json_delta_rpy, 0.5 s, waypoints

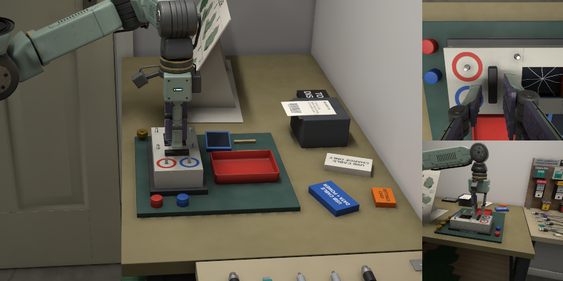R 497 -383 111, 0 0 -100, 41 91 0, 24. Camera -84 -1502 767, 45 76 -47, 87 -50 2

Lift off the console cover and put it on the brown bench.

{"arm": {"position": {"x": 0.9, "y": -0.5, "z": -22.4}, "rotation": {"roll": 0.0, "pitch": 0.0, "yaw": 0.1}, "grip": 0.00}}
